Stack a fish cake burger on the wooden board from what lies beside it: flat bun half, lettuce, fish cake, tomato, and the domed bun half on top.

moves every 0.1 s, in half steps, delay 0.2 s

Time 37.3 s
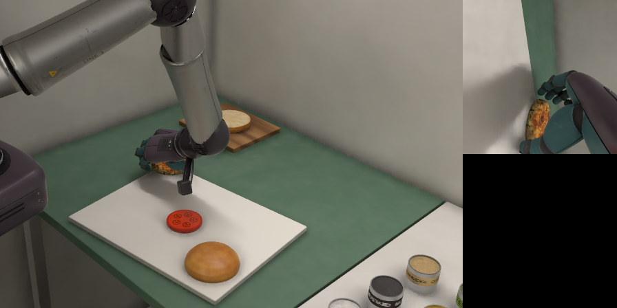C529 R472691574510577563403494523096t517489623i521601625m503605625r487601622l472597606e477572502

R505498531500486497500t497508503
R505504537500482497500t497510504l500500501
R504510533500482497500m500499500
R504516521l499500500
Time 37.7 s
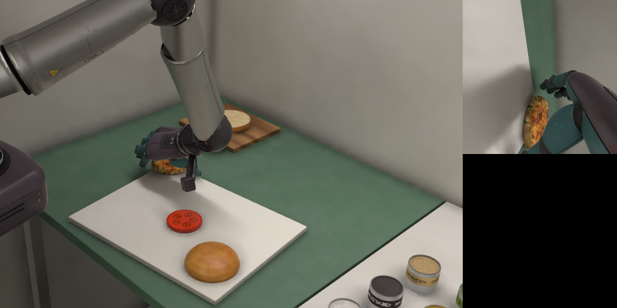C529 R473691579506577563402495516096t516486622i521605624m504606625r487606622l472604602e476574507

R501518510l500501499
R500514503
R500506500
hold
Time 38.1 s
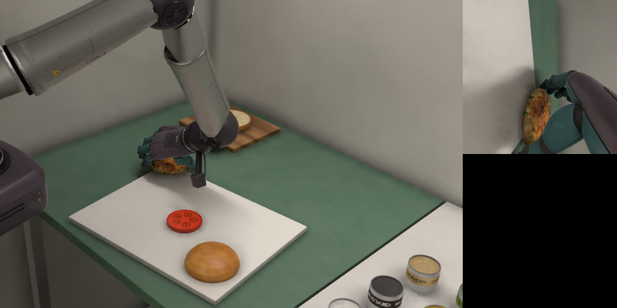C529 R473694582504577563401495511096t515488623i521605624m504606625r487606622l473601604e476577511

hold
hold
Rt500517501i500491501m500488500r500489500l499490504
R499500496
Ri500487500m500488500r500490499l500494503
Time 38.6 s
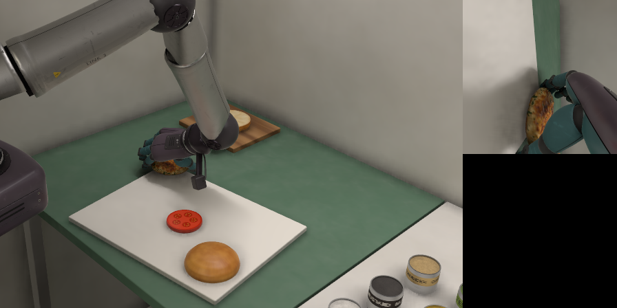C529 R473694582504577563401495511096t515489623i521604624m504605625r487605622l473600604e476577511

R499498496i500495500m500495500
R499494499i500495500m500495500r500496500l500502499
R499490499t500507500i500498500m500499500r500493500l500498500
R499482499t500511500i500496500m500499500r500494500e499488493
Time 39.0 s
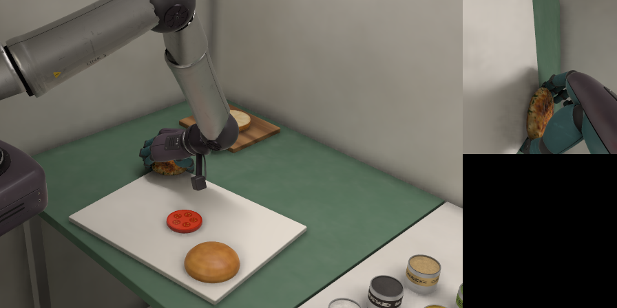C529 R473694581504577563401495511073t515504624i521592625m504592625r488593621l473591609e476577511

R499472499t500511500e496482490
R499462499i500497500m500498500r500498500l500499500
R499456499t499504500r500498500l500498500
R499456499m500497500r500498500
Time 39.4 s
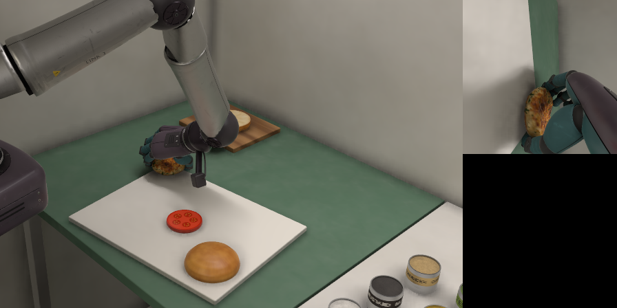C529 R473690581504577563401495512064t516512624i521589625m504592625r488587621l473588609e475574509

R499460499t499502500r500498500
R499472499
Rt500501500l500499500
hold
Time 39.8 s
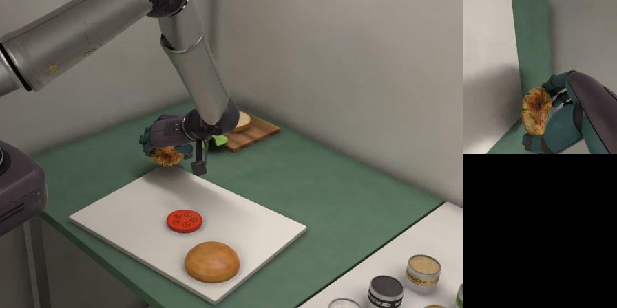C529 R473684581504577563401496512063t515512624i521589625m504591625r488584621l473586609e473569508

hold
hold
R517488509500506500500
R538480522500514500500t500501500
R557472542501522499500
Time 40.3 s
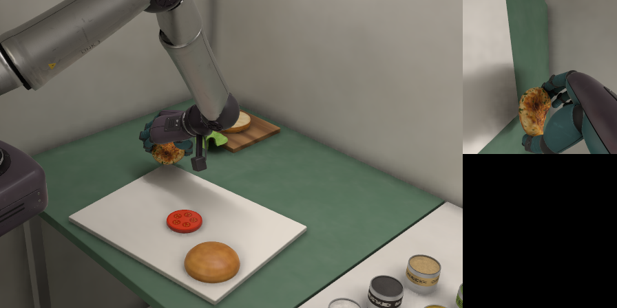C529 R474683582504577563401495512063t515511624i521589625m504590625r488584621l473585609e472569508

R566470556501526499500i500499500e500506508
R566472567501532499500
R563474576503540500500
R558478586504544499500
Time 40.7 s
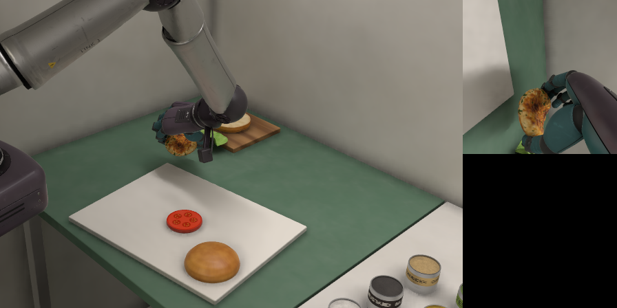C529 R483679589512577563403496524064t516510624i521589625m504590625r488584621l473585609e472569510

R555482594504546499500
R553486600503546497500e492520538
R550488602503546497500e491526542
R545490601503546497500e491530545
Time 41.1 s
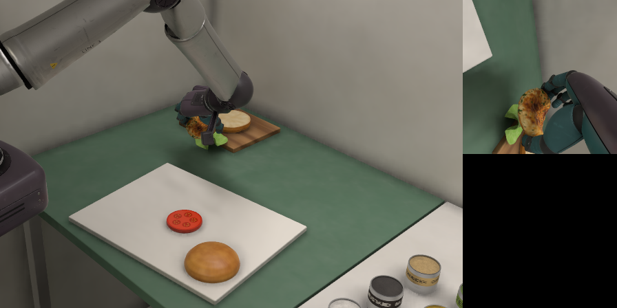C529 R495676606529576558413495550064t516510624i521589625m504590625r488584621l473585609e471571515

R541494600503544497500
R537500595503540497500
R531506592503534497500
R523510581503528497500
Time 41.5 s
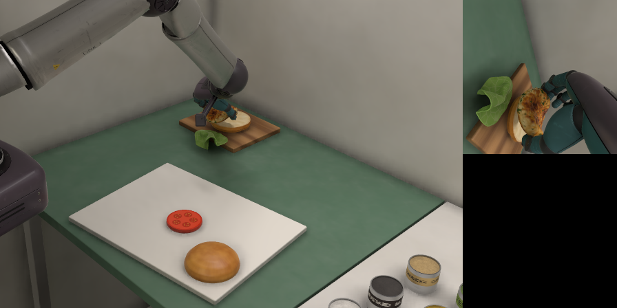C529 R503675621542575550427496568064t516510624i521589625m504590625r488584621l473585609e468576523

R518510567501522499500
R509506541501514499500
hold
R501500504
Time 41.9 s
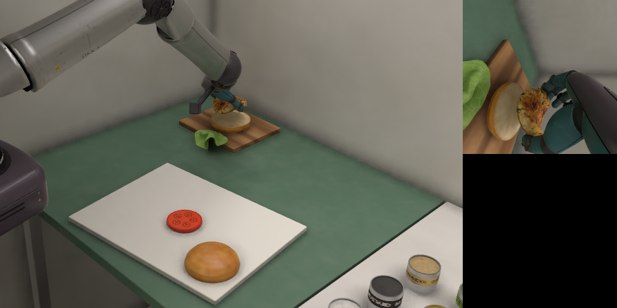C529 R507677634550575543439496579064t516510624i521589625m504590625r488584621l473585609e464583532

hold
hold
hold
R489494483
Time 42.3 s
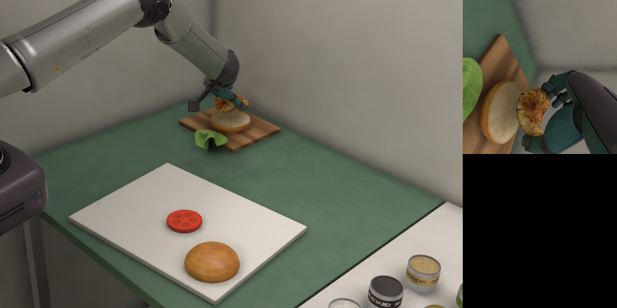C529 R508677635551575543440495580064t516510624i521589625m504590625r488584621l473585609e464583533

R481490466
R468486444e530464440
R460488427500502503500
R449494410
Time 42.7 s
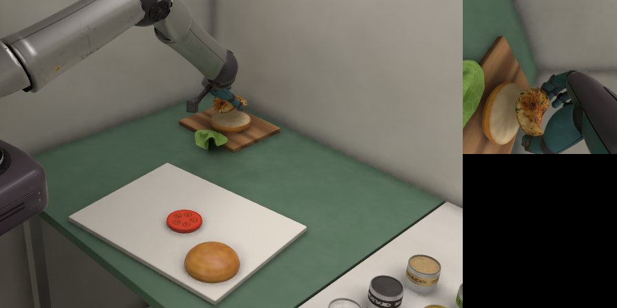C529 R505676631551574543440496580064t516510624i521589625m504590625r488584621l473585609e467580528

R442498403
R443502407499500501500
R447504420499498501500
R451506430
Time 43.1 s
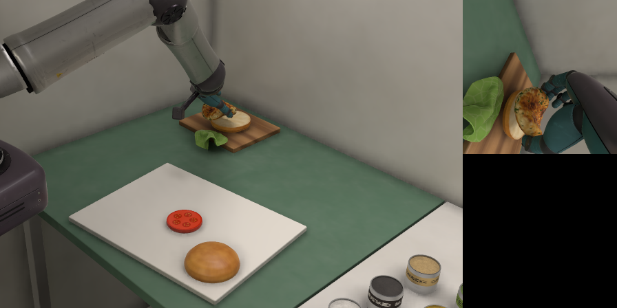C529 R497676616551575542441495581064t516510624i521589625m504590625r488584621l473585609e477578508

R449510427499498501500
R443514413
R440518399497500503500
R439522392
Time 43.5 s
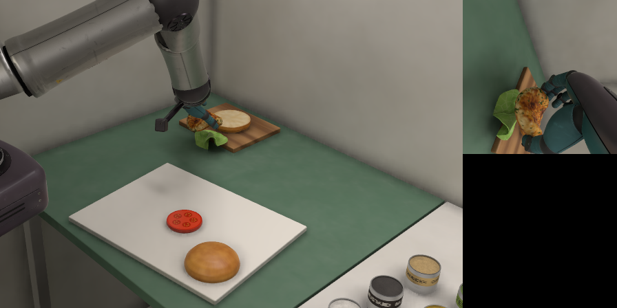C529 R488677604550576542440495580064t516510624i521589625m504590625r488584621l473585609e475570504

R440524396
R445526403
R451524419499502501500
R460522433
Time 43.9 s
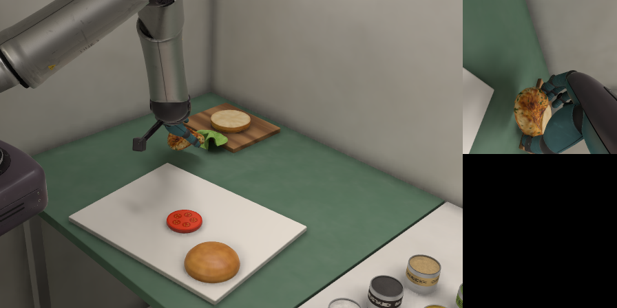C529 R478681586549577542440495580064t516510624i521589625m504590625r488584621l473585609e471563503

R472526454499500501500e507510496
R485532476e514524503
R493534490e515530507
R499530496e513526510
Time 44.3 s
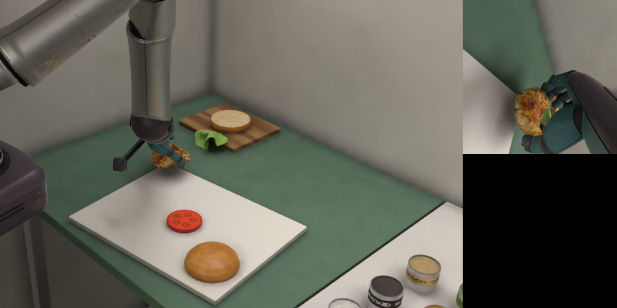C529 R473686577549577541441495580064t516510624i521589625m504590625r488584621l473585609e472564502

R499520499e508520509
R499510499e504510504
Re501504504
hold
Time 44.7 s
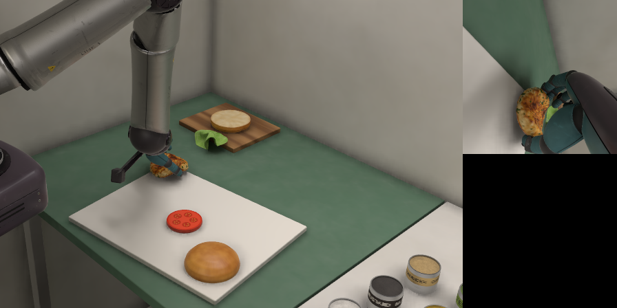C529 R473690577549577541440495580064t516510624i521589625m504590625r488584621l473585609e474568504

hold
hold
R500496497497500500500m499500500l500501500
R500492497t499495501i500504501m500504500r500506501l499505499
R500490497t499485501i500511501m500511501r500512501l500511497
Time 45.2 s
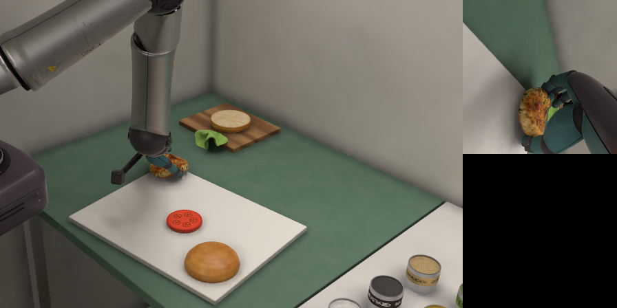C529 R473691577549577541440495580064t516510624i521589625m504590625r488584621l473585609e474568504

R499488499t500480499i500513500m500514500r500517500l499516494
R499486499t500484497i500510498r500513499l500513495
R499480499t500492498r500510499
R499472499t500498499
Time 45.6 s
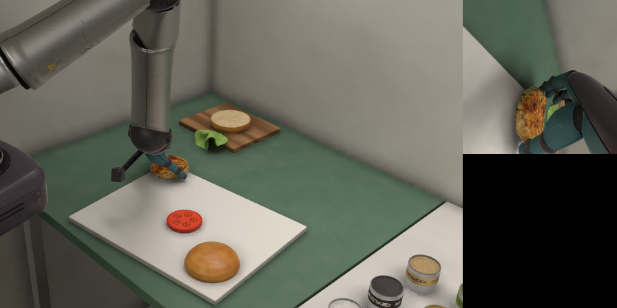C529 R473689577549578540440496580094t515493625i521602625m504602626r488599622l472600605e473566504

R501464501499502501500i500501500
R511462517494512508500
R519464534490522518500t500501501r500499500
R525470546488528522500
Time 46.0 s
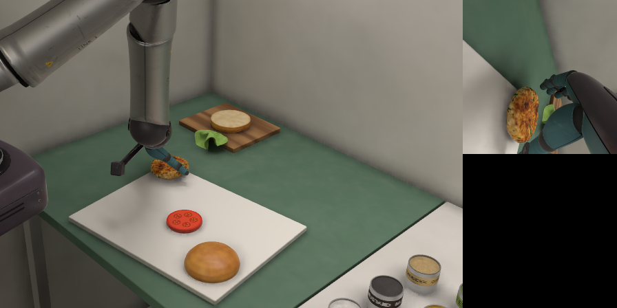C529 R473684577548579538442496581096t515488623i521605624m504605625r488606622l472604603e470561502

R525474548488530522500t500504501i500496501m500496500r500496500l500497502
R524480544490534521500t500507502i500498501m500499500
R521484541491538520500t500519503i500492502m500495500r500495500l500496502
R521488538491542520500t500504501i500496501m500499500r500496500l500497502
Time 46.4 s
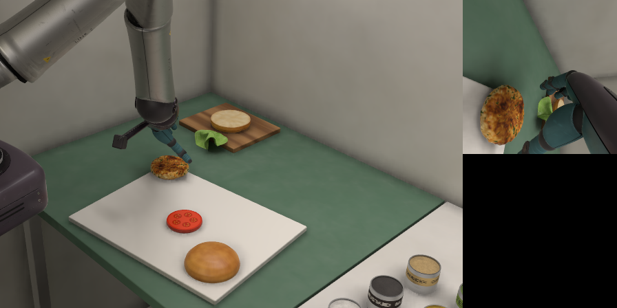C529 R477680584544586526455495589096t515491624i521602625m504603625r488603622l472602603e467558504

R522488540493542518500t500510502i500493502m500496501r500496500l500497502
R522490540493542518500t500494498i500499499m500496500r500496500l500499501
R522490540494542520500t500501498i500494499m500492500r500495500l500496502
R521492538496544518500t500497500i500501500m500500499r500499500l500499500
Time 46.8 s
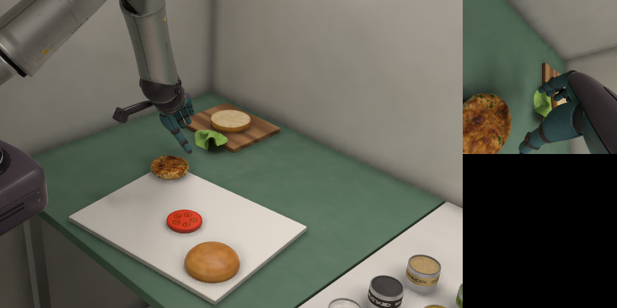C529 R481679591537593510481497598079t515503627i521596627m504599626r488597622l472598606e461556513

R521492536500544517500t501516501i500493500m500496500r500498500l500497501
R519494534503544514500t500501499i500498498m500495500r500495500l500496502
R519496531504544513500t500501498i500497498m500490500l500495502
R518496530504544513500t500498498i501501497m500495500r500495500
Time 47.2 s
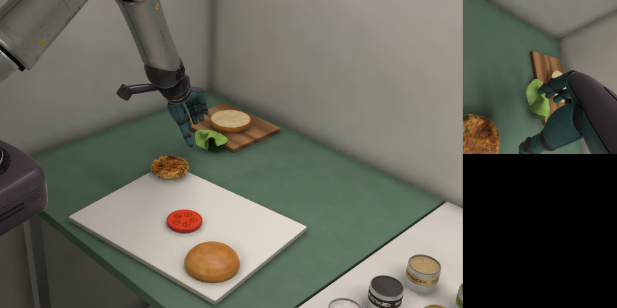C529 R484678597527596500507497600066t515510627i520589628m504593625r488593622l473591608e453555523

R519498529503544514500t500503499i500494499m500495500r500495500l500495500
R519498529503546514500t500502500i500496500m500495500r500495500l500497500
R518500527503544514500t500503500i500496500m500495500r500495500l500498499
R517500528504544513500t500503500m500499500
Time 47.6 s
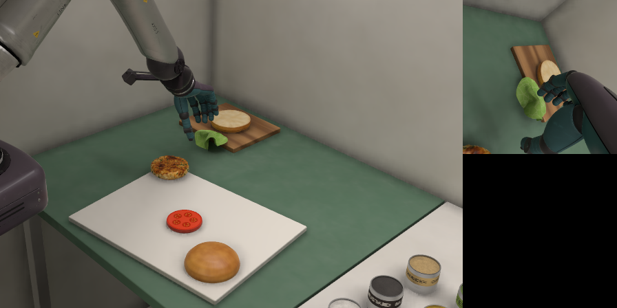C529 R487678602520598496530497595063t515508625i521587626m504586625r488587622l473586610e444556533

R519502529507544513500t501518498i500491499m500497499l500499500
R521504530508544511500t500505500i500497500m500497500
R521506530510544513500t501520497i500488499m500493499
R519508529510544513500t499492500i500502500m500501500
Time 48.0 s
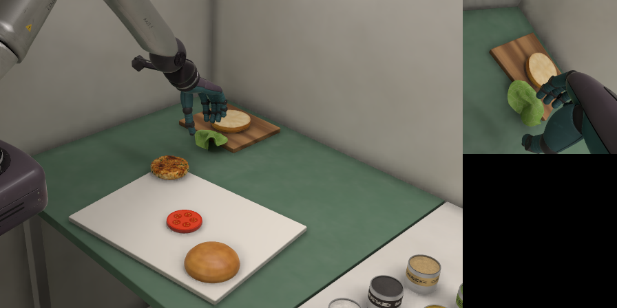C529 R490679608509599495557499582046t516519624i521580625m504581625r488583622l473585609e435560542

R518508524510540513500
R513506516507528507500
hold
hold
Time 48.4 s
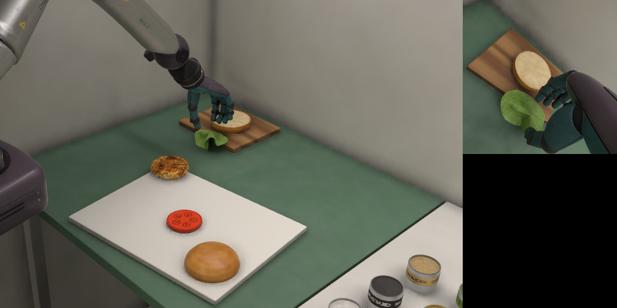C529 R493680612502600499573500568052t515514624i521581625m504581625r488583622l473585609e428566549

hold
hold
hold
hold
hold
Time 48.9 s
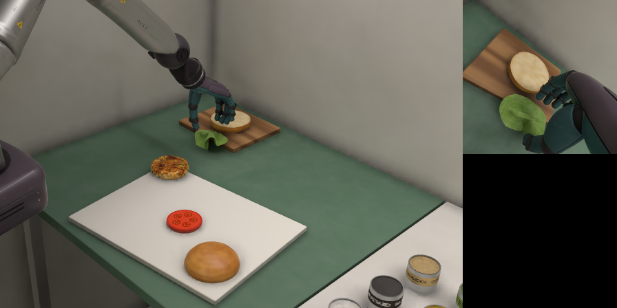C529 R493681613501600500576499565055t515512624i521582625m504582625r488583622l473585609e427567550

R501498496
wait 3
R500512503504502499500t500501500r500496500l500497500
R500526508506502497500t500506500i500498500m500499500r500495500l500495500
R500536511507500496500t500504500i500496500m500496500l500496500
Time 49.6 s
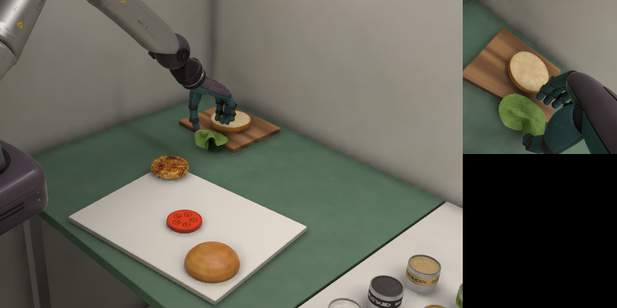C529 R494681613501600500576499565055t515512624i521582625m504582625r488582622l473584609e427567550

R501536510t500503500i500498500m500499500
R501530504504500496500t500503500i500498500m500499500
R500528500t500501500
R500524500t500503500i500498500m500499500
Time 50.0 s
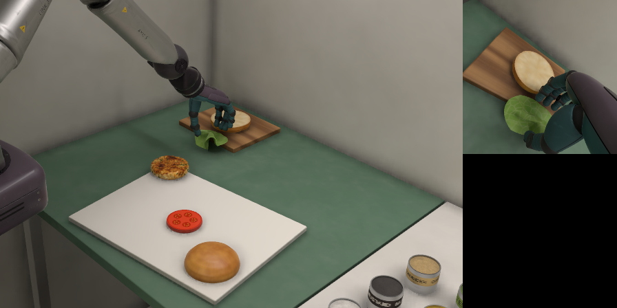C529 R494687615503600503576495565048t515517624i521579625m504580625r488578622l473580609e428572552

R499522499t500501500i500499500
Rt500503500i500498500
R500506497t500498500i500500501m500498500
hold
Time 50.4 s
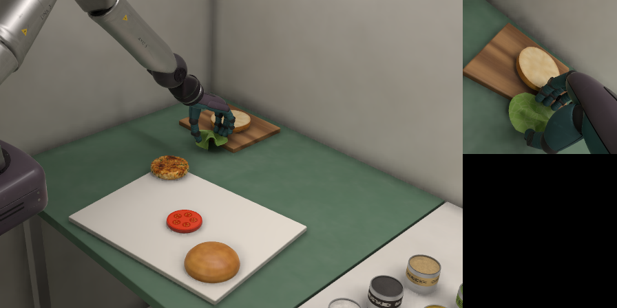C529 R494691615504600504576494565044t515519624i521577625m504579625r488578622l473580609e428575554

Rt500503500i500495500m500495500r500494500l500494500
Ri500493499m500489500r500489500l500490500
Ri500493499r500495500l500495500
Rt500503500i500495500m500496500r500495500l500496500
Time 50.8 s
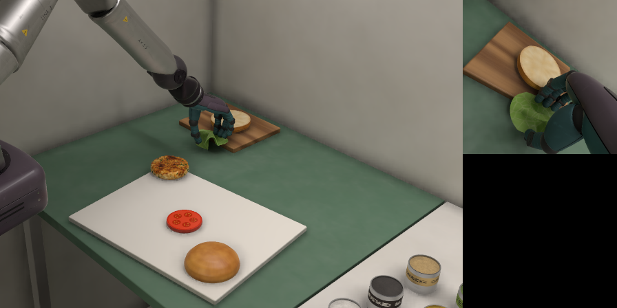C529 R494691615504600504576494565038t515520624i521573625m504573625r488573622l473574609e429575554

Rt500503500i500496500m500498500l500498500
Rt500503500
Rt500499500i500499500m500501500r500497500l500497500
Rt500503500i500498500m500499500r500495500l500494500
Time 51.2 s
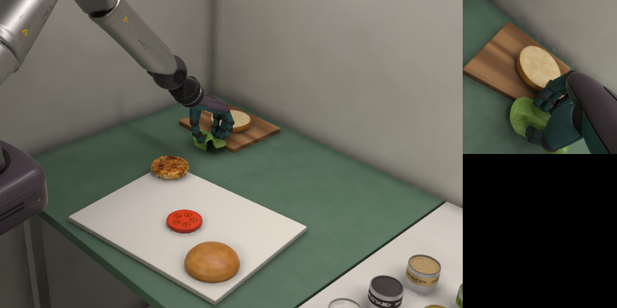C529 R494691615504600504576494565029t515524624i521568625m504568625r488568622l472570609e429575554

Rr500495500
hold
Rt500503499i500497499m500498500r500497500l500498500
Rl500498500
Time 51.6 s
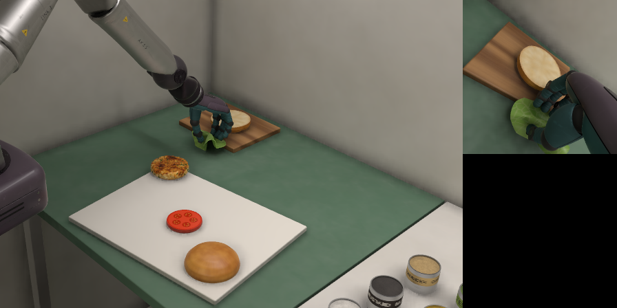C529 R494691615504600504576494565025t515527624i521566625m504567625r488562622l472564609e429575554

R500498497
R500494497t500501500i500499500
R500490497
R500480497m500499500
R500472497t500501500i500499500r500499500l500499500
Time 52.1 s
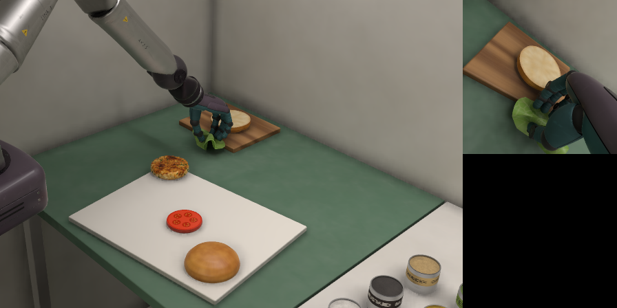C529 R494691615504600504576494565021t515528623i521564625m504566625r488561622l472563609e428575554

R501460499m500499500
R501452499t499502501i500498501m500496500r500497500l500497500
R500446497t499502501i500498501
R501444496t500503500i500496500m500496500
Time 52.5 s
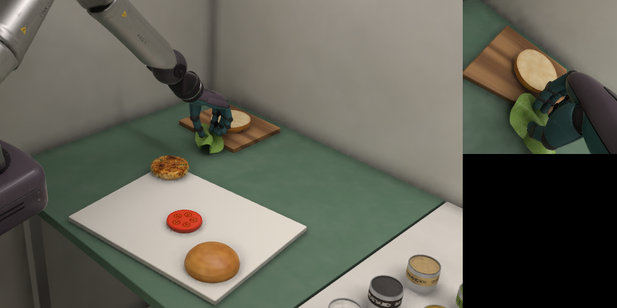C529 R494686615504600504576494565019t516529623i521563625m504564625r488560622l472562609e427571552

R501450496t500505500i500495500m500496500
R500458497t500505500
R500472497t500502500i500499500m500500501
Rt500504499i500497499m500499500
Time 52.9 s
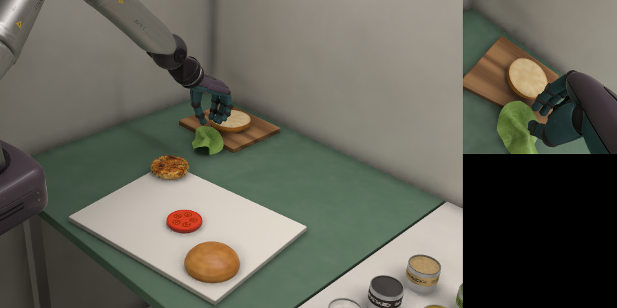C529 R494677615504600504576494565009t515534624i521558626m504559625r488558622l472560609e425565550

Rt500499500i500499500m499500500
R501498499t500503499i500498499m500499499
hold
hold
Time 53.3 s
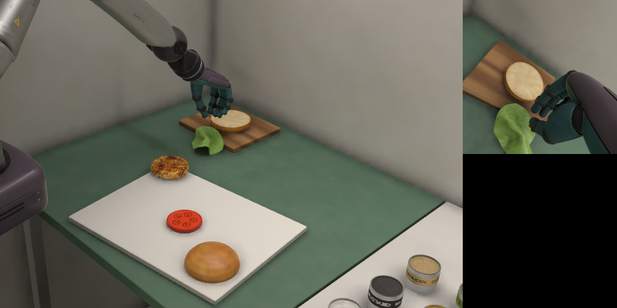C529 R494675615504600504576494565006t515536624i521556625m504558625r488558622l472560609e425564549

R499506493500516503500t500501500r500501500l500501500
R499512490499532504500t500496501i500504501m500503501r500504500l500504500
R494518489499544504500t500492501i500508501m500506501r500506500l500506500
R496516490499548501500t500491501i500509501m500507501r500507500l500507500
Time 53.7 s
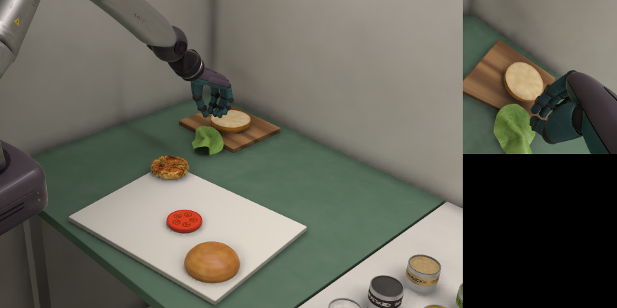C529 R494676615503600504579495561003t515538623i521555624m504558625r488558622l472560609e420567552

R496516487499550501500t500490500i500509500m500508500r500508500l500508500
R497514489499550501500t500495500i500505500m500504500r500505500l500504500
R497516489499550501500t500493500i500507500m500507500r500507500l500507500
R497518489499550501500m500505500e443590525
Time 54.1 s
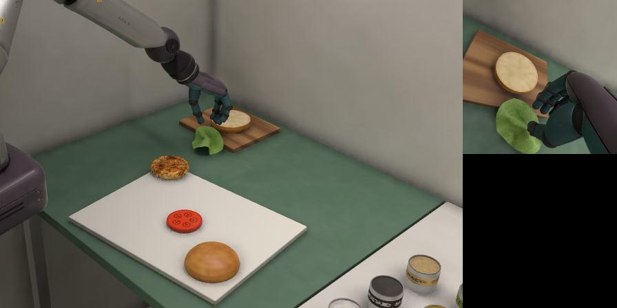C529 R493679613502600502594498534025t515527624i521567625m504567625r488568622l472570609e405579560

R497520489499548501500t500493500i500507500m500507500r500506500l500507500e457586519
R497522489499542501500t500495500r500504500
R497532491499530501500
R499544493
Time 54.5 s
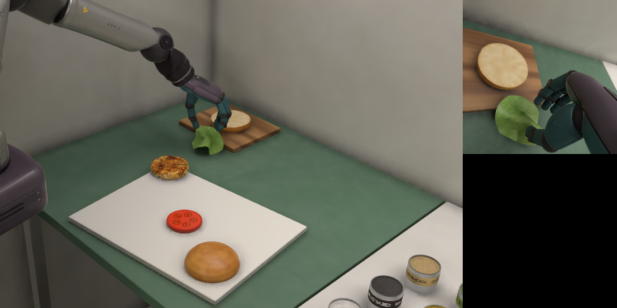C529 R492683611501600501600499506039t515520624i521574625m504575626r488575622l472577609e396593564

R500548494
R501546496
R500538497
R500530497
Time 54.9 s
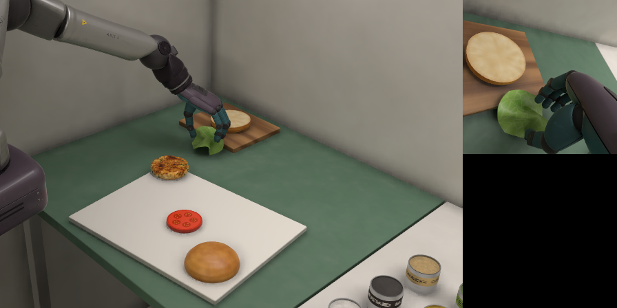C529 R492690611501600500600499499042t515519624i521575625m504575626r488576622l472578609e397600565

R500518497
hold
hold
hold
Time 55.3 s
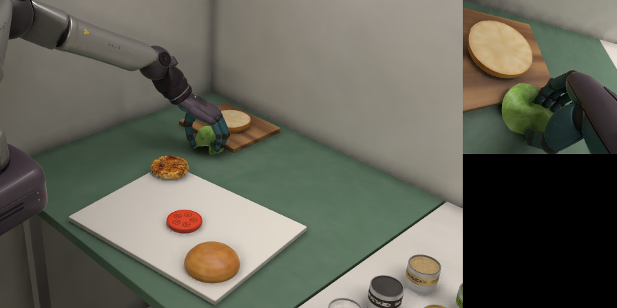C529 R492694610501600500600499499041t515519624i520574625m504575625r488576622l472578609e397603565

Rt500505500i501496500m500495500r500495500l500495500
hold
Rt500512500i500489500m500488500r500488500l500488500
Rt500511500i500489500m500488500r500488500l501488500
R500498497t500511500i500489500m500488500r500488500l501488500
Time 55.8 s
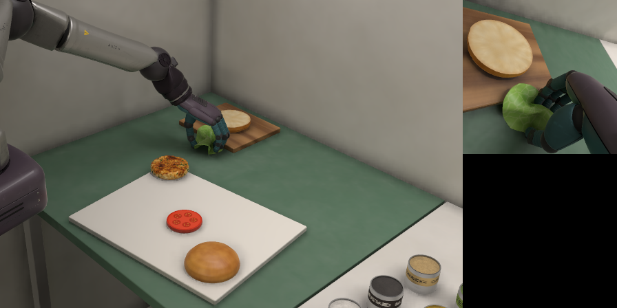C529 R492694611501600500600499499030t515524624i521569625m504570625r488569622l472571609e397603565

R500496497t501506498i500497499m500498499r500495500l500495500
R500488497t503524491i499488496m500494497r500495500l500496500
R500478497t505537481i499480491m500489495r500496500l500496500
R500464497t505535480i499480491m501488495
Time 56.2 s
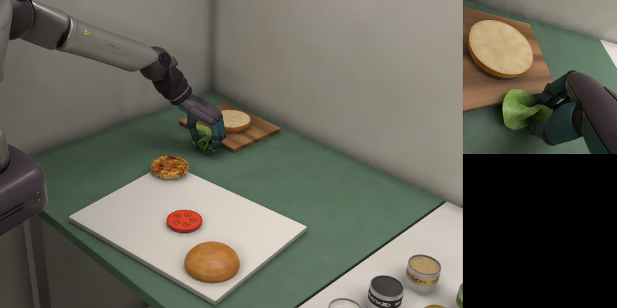C529 R492694611501600500600499499005t516539622i521557624m504560624r488558622l472560609e397603565

R501452496m501492497
R501442496i497479490m501493497r500498500l500498500
R500434497t504527484i496479491m500492497r500498500
R500430497t504524487i496480492m500492497r500498500l500498500
